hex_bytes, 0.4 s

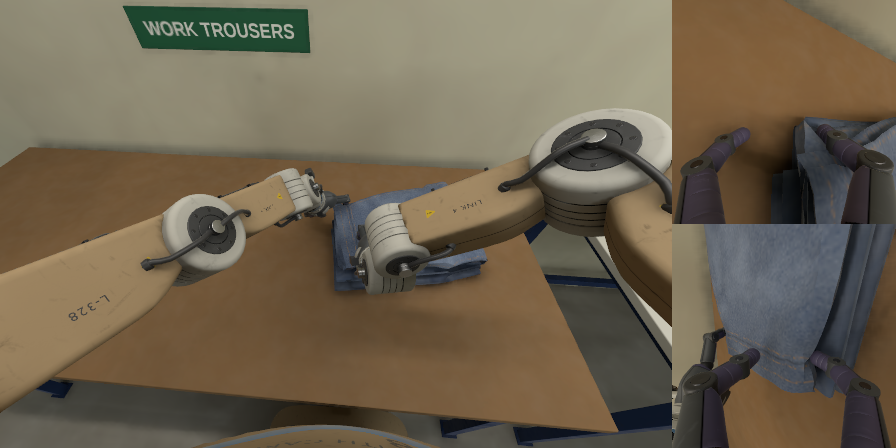R 59 522 370, -7 74 67, 8 67 -74, 55, tips 0 -34 146, 0 37 147. L -15 562 551, 25 77 59, 92 -37 10, 73, tips 0 44 146, 0 -45 147. Base. Head 3 49. Camera 1415, 0 75 66, 100 0 0

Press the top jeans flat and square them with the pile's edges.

7F17A87CB94F80D7EDA398008217FA8007BD7F88008008008008008006D4800800800800800800800800800800800
